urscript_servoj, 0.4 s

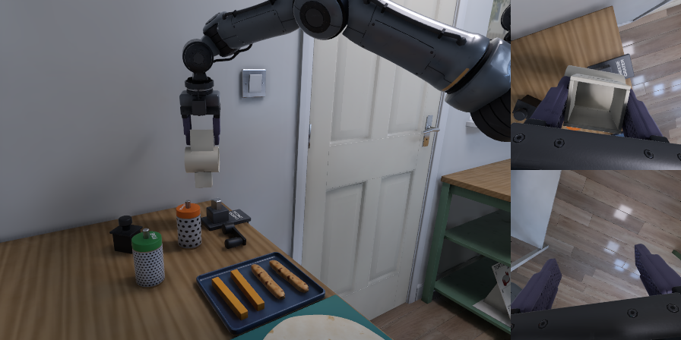R joints 134 16 -92 115 -67 41 -35, 318 38 322, -3 16 -99, 83 -55 -11, 94. L joints -33 127 -7 55 -55 54 -99, 441 743 233, 16 -2 -99, -8 -100 0, 62. Torso joints 487. Base. Camera -435 717 420, 95 -12 -30, -12 -99 1
servoj([2.3396, 0.2748, -1.6096, 2.0082, -1.1615, 0.7184, -0.6106]) # right
rq_move(0) # right
servoj([-0.5794, 2.2252, -0.1306, 0.9514, -0.9540, 0.9429, -1.7327]) # left
rq_move(87) # left
set_torso([0.487])
set_base([0.000, 0.000, 0.0000])

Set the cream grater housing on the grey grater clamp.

servoj([-0.5415, 2.2562, -0.3021, 0.9937, -0.7240, 1.1724, -2.1781]) # left
rq_move(114) # left
set_base([0.000, 0.000, 0.0001])
